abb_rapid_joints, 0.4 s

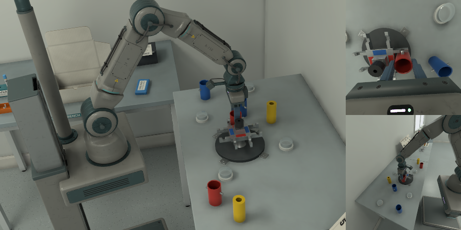R joints 0 29 -4 107 3 44 5, 546 -30 952, 0 1 -100, 20 98 1, 43. Torso joints 535. Base. Camera 30 -1281 1976, 17 78 -60, 95 -30 -11
MoveAbsJ [0.3,28.9,-4.3,107.1,3.4,44.2,5.1], vmax, fine, tool0;
g_MoveTo 43.1;
Set_torso [534.9];
Set_base [0.0,0.0,0.0];

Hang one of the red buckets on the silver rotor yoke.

MoveAbsJ [0.4,30.4,-4.2,107.6,3.6,42.2,5.0], vmax, fine, tool0;
g_MoveTo 33.1;
